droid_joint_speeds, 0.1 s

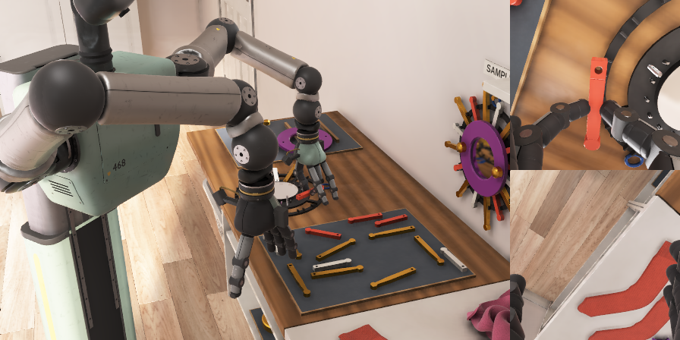R joints 126 20 -115 109 -69 28 87, 479 -74 269, 0 0 -100, 0 100 0, 126, tips 0 -75 145, 23 74 147, 0 74 147, -23 74 147. L joints 81 117 -100 122 -70 -6 76, 220 556 73, 3 -1 -100, -95 30 -3, 7, tips 0 14 144, 23 -87 141, 0 -12 146, -23 -78 145. Torso joints 705. Base. Camera 1048 -889 939, -52 74 -43, 83 56 -4

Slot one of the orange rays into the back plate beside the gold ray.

[-0.03, 0.00, -0.01, 0.00, 0.02, -0.03, 0.01, 0.00, 0.000, 0.000, 0.000, 0.000, 0.000, 0.000, 0.000, 0.000, 0.000, 0.000, 0.000, 0.000, 0.05, 0.38, -0.13, -0.55, 0.05, 0.15, -0.67, 1.00, 0.000, 0.000, 0.000, 0.000, 0.000, 0.000, 0.000, 0.000, 0.000, 0.000, 0.000, 0.000, 0.015, 0.000, 0.000, 0.00]
